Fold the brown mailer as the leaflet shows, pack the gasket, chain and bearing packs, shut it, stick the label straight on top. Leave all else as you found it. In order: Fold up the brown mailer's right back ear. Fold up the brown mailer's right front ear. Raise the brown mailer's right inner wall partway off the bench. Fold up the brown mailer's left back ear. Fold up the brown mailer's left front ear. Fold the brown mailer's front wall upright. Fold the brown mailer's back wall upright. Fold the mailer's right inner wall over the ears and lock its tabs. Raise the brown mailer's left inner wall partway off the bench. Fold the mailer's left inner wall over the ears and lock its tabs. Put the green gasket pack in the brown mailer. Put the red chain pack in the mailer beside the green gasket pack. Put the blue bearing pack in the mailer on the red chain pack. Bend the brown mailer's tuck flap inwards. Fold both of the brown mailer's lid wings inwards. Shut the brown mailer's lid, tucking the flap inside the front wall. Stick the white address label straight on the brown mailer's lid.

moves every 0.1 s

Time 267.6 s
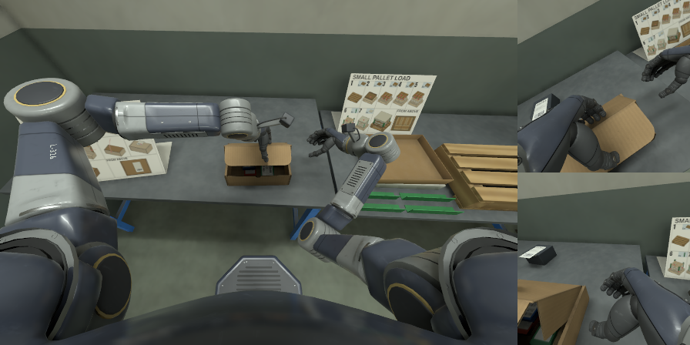C558 R551626359435576506508499600058t515510625i521584626m504583626r487584622l473587609e542625273 L508612343524597491490493401065t515493624i521413625m504413626r487412622l472412610e415550310 E500557

R495503521499484499500t500494500i500506500m500506500r500506500l500503500
R492505520500482499500t500497500i500503500m500503500r500503500l500502500 Lm500501499
R489507520500482499500t500495500i500505500m500505500r500505500l500504499
R487508520500482500500l500503499
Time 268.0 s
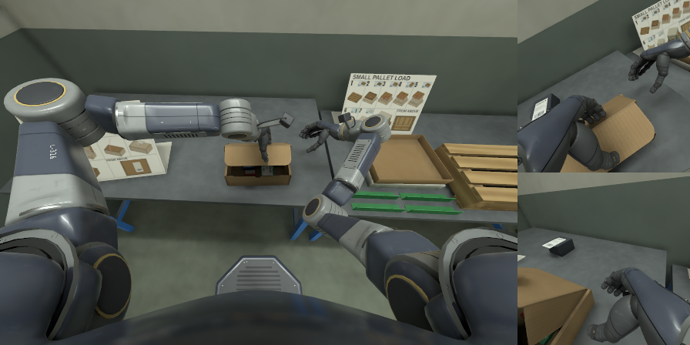C558 R547629368437577487481501598068t515505625i521589626m503588626r487589622l473590609e546617287 L508612343523597491490493401065t515493624i521413625m504413625r487412622l472412610e415550310 E500557

R485508520501482500500t500496500i500504500m501504500r500504500l500503499
R484509520501482500500t500496500i500504500m501504500r500504500l500504499
R483511518500482500500
R484514514500484500500t500498500m500502500
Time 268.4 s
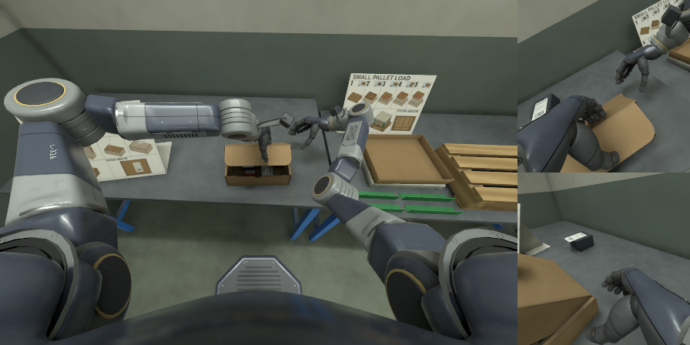C558 R540634376443576470454500589076t515501625i521593626m504593626r487593622l473593608e552607299 L508612343524597491490493401065t515493624i521413625m504413625r487412622l472412610e415550310 E500557

R482526506501490499500l499502499
R479538499
R485528496500500500500
R494510497
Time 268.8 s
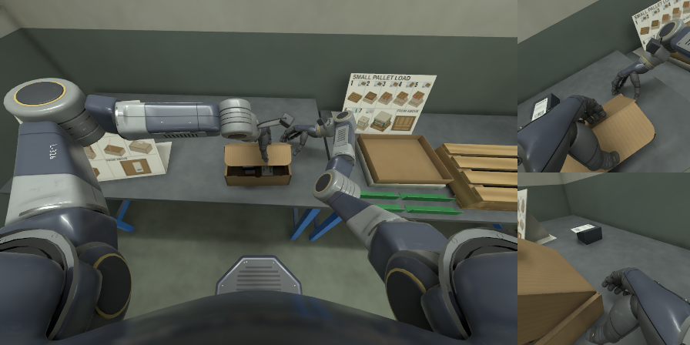C558 R534646376445576466448500585077t515501625i521593626m504593626r487593622l473591608e553605300 L508612343524597491490493401065t515493624i521413625m504413625r487412622l472412610e415550310 E500557

hold
Lm500501500
Lm500501501
R500499499
R499500496
R497502491 L500500498
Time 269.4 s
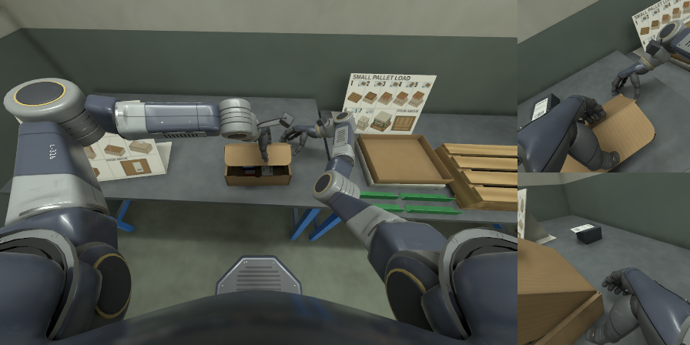C558 R534646376445577467448500586077t515501625i521593626m504593626r487593622l473591608e552606299 L508612343524597491490493401065t515493624i521413625m504413626r487412622l472412610e415550310 E500557

R496504488
R497504487 L499500497500499500500
R498502490 L499503498503499500500
R499500495 L499508500510499500500e502502501
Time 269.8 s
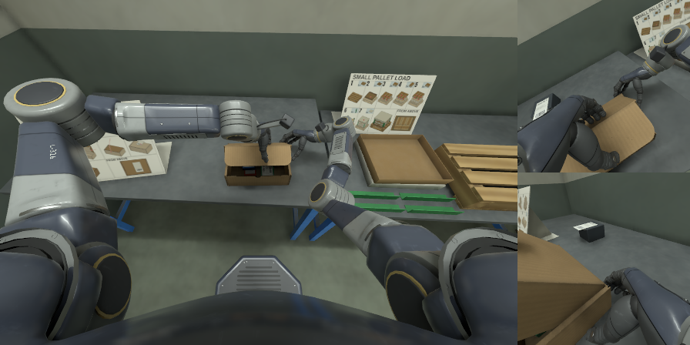C558 R533648372445577467449500586077t515501625i521593626m504593626r487593622l473591608e550610295 L507612343524597493491495401065t515493624i521413625m504412626r487412622l472412610e415551310 E500557

L499512500515500500500
L500513500517500500500m500501499
R500499499 L500516500517500499500
Re501499501 L500520498518500499500e504525502
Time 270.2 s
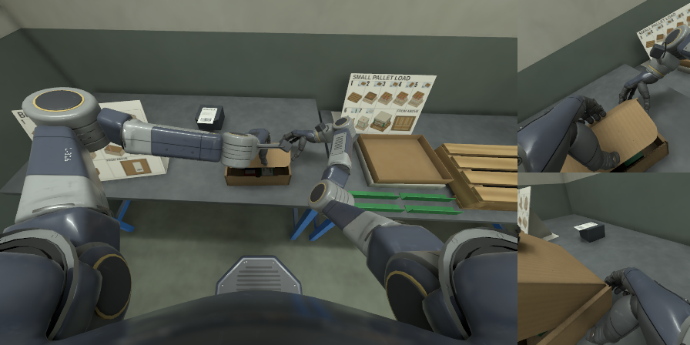C558 R532648371445577467448500586077t515501625i521593626m504593626r487593622l473591608e550610295 L507618344524596517491520402065t515494624i521413625m504413625r487412622l472412610e416556311 E500557

L500522496517501499500e505529501
L500522497516501499500e505530500
L500520502512500499500e506523500
L500517509504499500500e505511501
